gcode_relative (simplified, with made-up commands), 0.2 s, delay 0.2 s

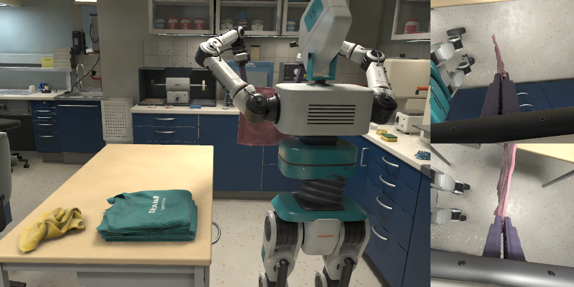R 469 -27 1253, 1 24 -97, 100 0 1, 6. L 468 222 1253, 1 -21 -98, 100 0 1, 3. Base. Camera -1254 486 1442, 96 -7 -26, -7 -100 2

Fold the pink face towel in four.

T1 G91 G1 X0.0 Y0.0 Z0.0 A0.0 B0.0 C0.0 S7.0
T2 G91 G1 X0.0 Y0.0 Z0.0 A0.0 B0.0 C0.0 S0.0
M100 (base) 54.2 0.0 0.0
